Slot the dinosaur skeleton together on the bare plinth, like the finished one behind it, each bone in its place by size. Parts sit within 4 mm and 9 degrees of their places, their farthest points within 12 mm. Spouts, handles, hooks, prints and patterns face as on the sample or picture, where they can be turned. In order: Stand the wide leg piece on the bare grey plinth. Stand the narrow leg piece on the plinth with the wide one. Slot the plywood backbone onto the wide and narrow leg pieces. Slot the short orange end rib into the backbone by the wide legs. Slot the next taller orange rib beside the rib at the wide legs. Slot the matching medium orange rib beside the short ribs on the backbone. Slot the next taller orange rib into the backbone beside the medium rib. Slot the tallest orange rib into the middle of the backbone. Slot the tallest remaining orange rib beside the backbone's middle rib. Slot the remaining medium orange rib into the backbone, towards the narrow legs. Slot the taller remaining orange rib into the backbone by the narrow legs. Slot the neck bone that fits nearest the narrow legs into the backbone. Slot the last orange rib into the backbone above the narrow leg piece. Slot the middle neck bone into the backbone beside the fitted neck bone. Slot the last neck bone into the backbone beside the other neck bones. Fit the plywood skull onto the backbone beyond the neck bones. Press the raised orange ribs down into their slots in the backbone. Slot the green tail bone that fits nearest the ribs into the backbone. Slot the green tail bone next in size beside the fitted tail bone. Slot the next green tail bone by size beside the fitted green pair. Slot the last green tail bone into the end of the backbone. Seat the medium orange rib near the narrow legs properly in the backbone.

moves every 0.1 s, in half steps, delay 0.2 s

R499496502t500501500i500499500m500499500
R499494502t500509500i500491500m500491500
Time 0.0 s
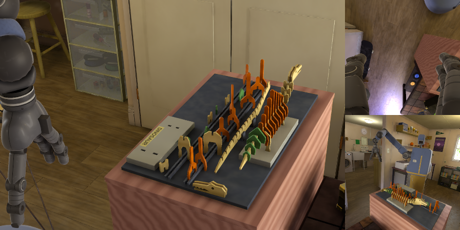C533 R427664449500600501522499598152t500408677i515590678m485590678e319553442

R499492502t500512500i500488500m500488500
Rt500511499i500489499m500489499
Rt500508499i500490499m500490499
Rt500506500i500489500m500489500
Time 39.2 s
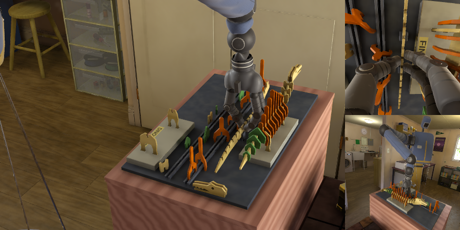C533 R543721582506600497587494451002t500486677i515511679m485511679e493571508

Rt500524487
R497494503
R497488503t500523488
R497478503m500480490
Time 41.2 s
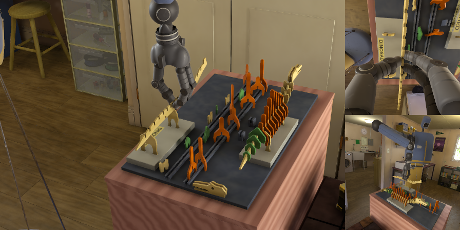C533 R488695573506600498587494451000t500489676i515510678m485510678e478560479

R479534500
R492522500
R496508501
hold
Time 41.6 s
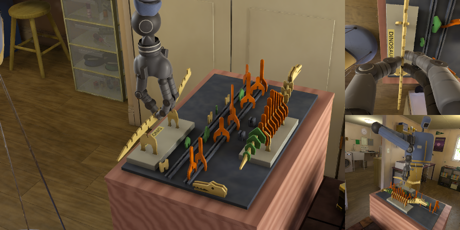C533 R480702572505600497587495451000t500489676i515510678m485510678e479565479

hold
hold
R498498501
R498502499
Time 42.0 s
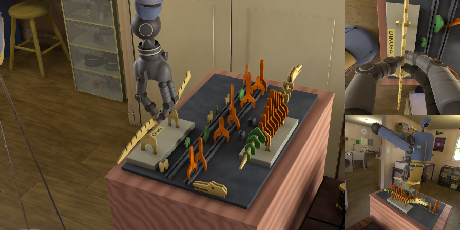C533 R480703572505600497587495451000t500489676i515510678m485510678e479566479

R498504499500498500500
R496506499
R496506501
R496506501
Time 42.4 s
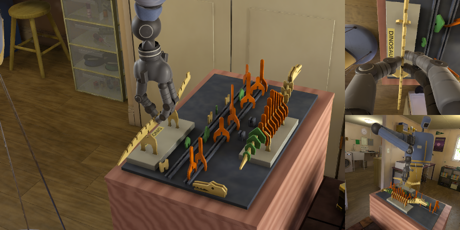C533 R480704571505600498588495452000t500489676i515510678m485510678e479567479

R498504501e499500498
R498502501
hold
hold
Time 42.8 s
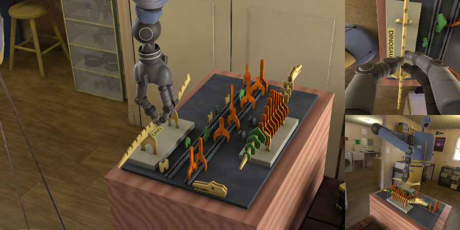C533 R480706571505600498587495452000t500489676i515510678m485509678e480567480

hold
hold
R496500501499500498500
R496504501
R498506501499500498500t500522489i500480490
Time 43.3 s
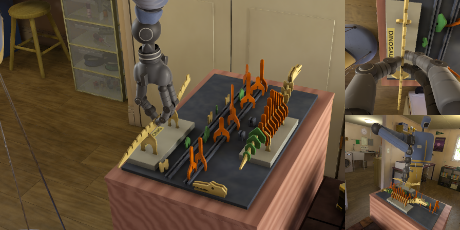C533 R480706571505600498587494452000t500489676i515510678m485510678e480567480

R498508501
R496508501
R496508501
R496508501
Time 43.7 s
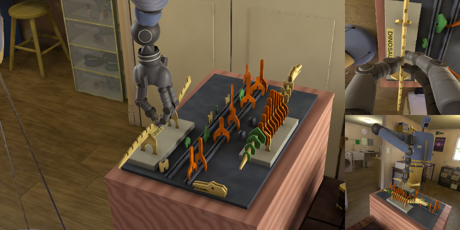C533 R480707571506600497587494452000t500489676i515510678m485510678e480568480

R496508501
R496510501
R496514501
R498516501e499520496
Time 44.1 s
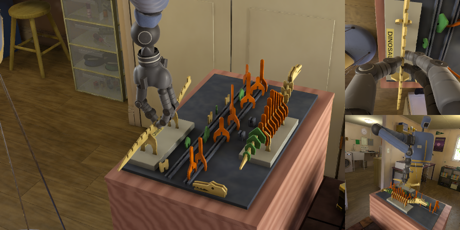C533 R480708571506600498587494452000t500489675i515510678m485510678e480568480

R498518501t500523488i500481491m500481491e498528492
Re498526492
R498518499
hold
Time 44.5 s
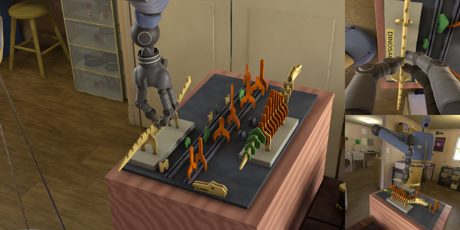C533 R480709572506600498587494452000t500490675i515510678m485510678e480571480

hold
R496504499
hold
hold
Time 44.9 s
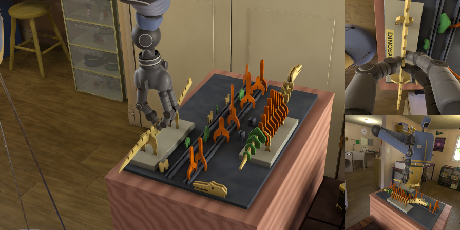C533 R480710572506600497587494452000t500490675i515510678m485510678e480572480

R494506500496500495500
R494506500492498488500
R494508500493498491500
R493512498495500497500
hold
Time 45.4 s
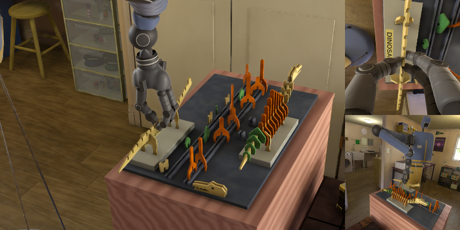C533 R480710572511599494587488453000t500490675i515511678m485510678e483571484

hold
R492510492
R491510490
R491510490
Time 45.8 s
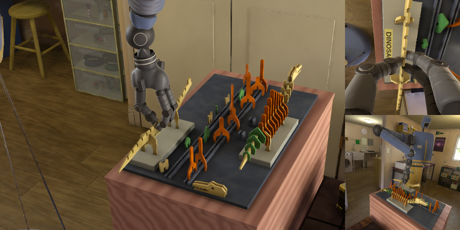C533 R480710572511599493587487453000t500490675i515511678m485510678e483571485

hold
hold
hold
R492510492
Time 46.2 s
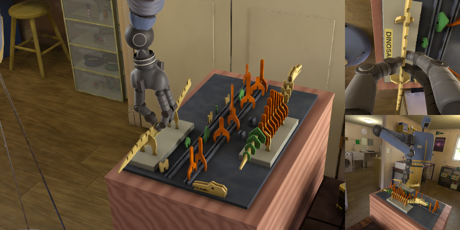C533 R479710571512599493587487453000t500490675i515511678m485510678e483571484

R491510490
hold
R492510494
hold
hold
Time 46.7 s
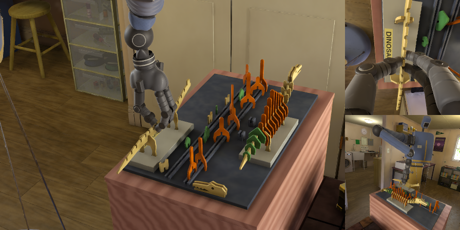C533 R479710570512599493587487453000t500490675i515511678m485510678e482572483

R493506496t500511495i500489496m500490496
R493502496t500501500i500499500m500499500
R493500496t500499500i500501500m500501500
Rt500497500i500502500m500502500
R496500499t500497499i500503499m500503499
R496496501
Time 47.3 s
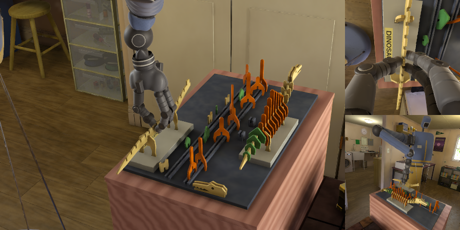C533 R478711569511599493587487453003t500488675i515513679m485513678e482572483

R497488503t500499500
R499480504t500495501i500505500m500505500
R510464512t500494502i500506501m500506501
R521448521498500501500t500494501i500504500
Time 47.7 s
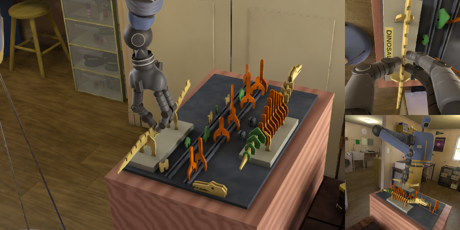C533 R478709570511599493587487453009t500485675i515516678m485516677e482571483

R539438537496502501500t500496501i500502500
R556436553494502500500e522450556
R575448568492502500500e532456584
R587466579490502503500e537472602
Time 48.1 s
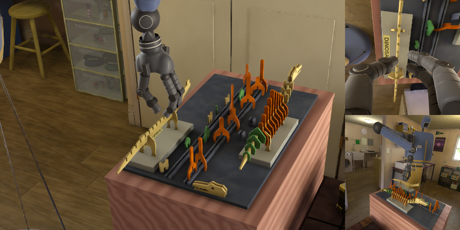C533 R487697577511599491587486453019t500479676i515520678m485520678e485561491

R592482584490502503500
R594492584490502501500
R594496582489502499500
R594498584489502499500
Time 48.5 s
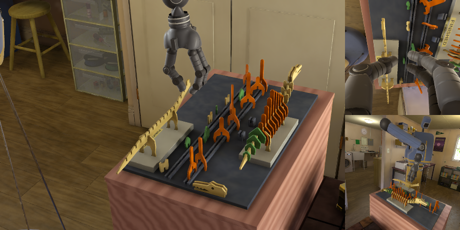C533 R508692595508598483586484452019t500478676i515520678m485520678e493557514

R594498584491502498500e523508620
R597498585491502498500e517506628
R594498582489502499500
R591500580489502499500
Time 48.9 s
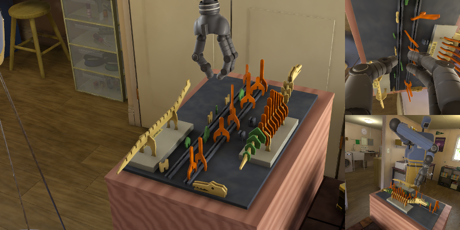C533 R529692613507597475586482452019t500478676i515520678m485520678e498558542

R591502580491502498500
R585510574493502498500
R569528560493500498500e485534633
R552542546493500498500e477524627
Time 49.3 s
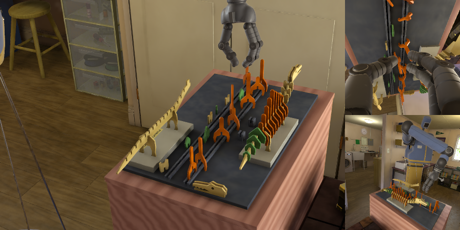C533 R549694631505595469585480451019t500478676i515520678m485520678e498564571

R533548530e481530595
R519550515
R507538502
R499522498
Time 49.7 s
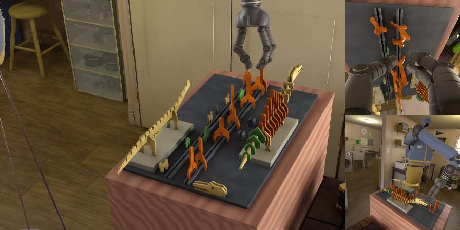C533 R558704638504594466585478451019t500478676i515520678m485520678e494570592

R498510499
hold
hold
hold
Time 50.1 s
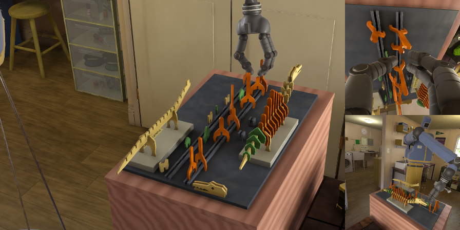C533 R559707638505594466585478452019t500478676i515520678m485520678e494572592

R496500501
R498506501
R498512501498500501500
R496516501
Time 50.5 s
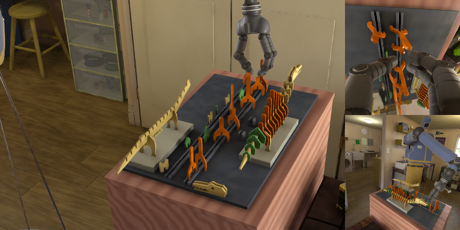C533 R558708638505594466585478452019t500478676i515520678m485520678e494572592

R496518501
R498518501
R498514501
R496508501
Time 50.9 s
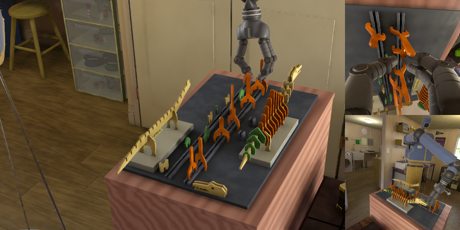C533 R559713638505594465585478452019t500478676i515520678m485520678e494576594

hold
hold
Rt500504500i500496500m500495500
Ri500495500
Rt500505500i500495500m500494500
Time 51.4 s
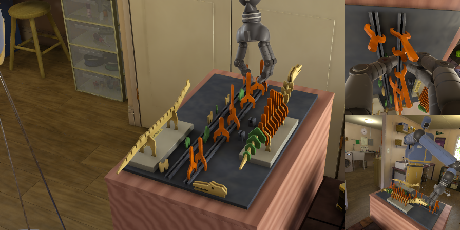C533 R558714638505594465585478452019t500479676i515520678m485520678e494577594

Rt500505500i500495500m500494500
Rt500504500i500495500m500494500
Rt500505500i500495500m500494500
Rt500501500i500499500m500498500
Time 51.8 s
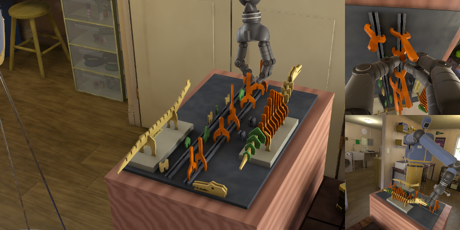C533 R558714638505594465585478452006t500485676i515514678m485513678e494577594

Rt500503498i500497498m500498498
Rt500506497i500494497m500497498
Rt500508496i500492496m500495497
Rt500507497
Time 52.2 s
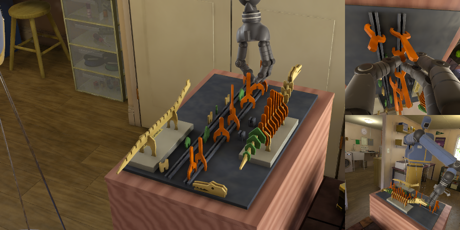C533 R558714638505594465585478452002t500486676i515513678m485508677e494577594

Ri500492497
Rm500499500
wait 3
R498488501
R496478501
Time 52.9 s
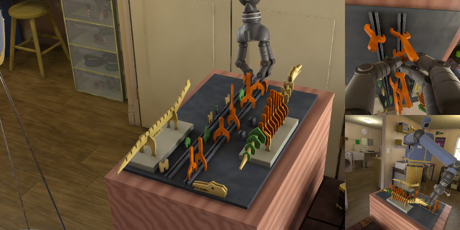C533 R558714638505594465585477452000t500488675i515513678m485504675e494577594

R496460499
R493444498500502500500
R487422491500504500500
R476410480500504500500e499426473
